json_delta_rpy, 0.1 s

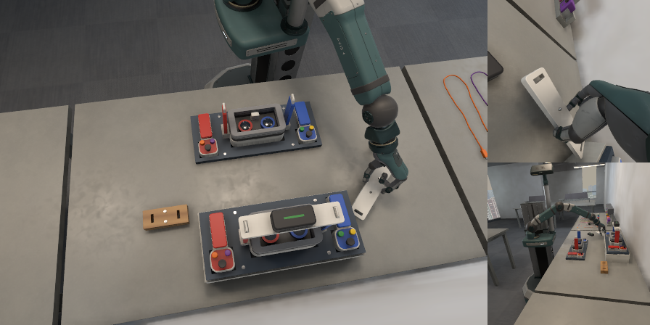R -90 737 53, 27 20 -94, -58 82 1, 25, tips 16 18 124, 15 71 125, 7 44 68. Base. Camera 365 863 826, -15 -36 -92, -95 32 3

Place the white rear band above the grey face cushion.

{"arm": {"position": {"x": 1.6, "y": -1.7, "z": 25.0}, "rotation": {"roll": 0.0, "pitch": 0.0, "yaw": -0.3}, "grip": 0.10, "middle": {"middle_x": 0.0, "middle_y": 0.0, "middle_z": -0.9}}}
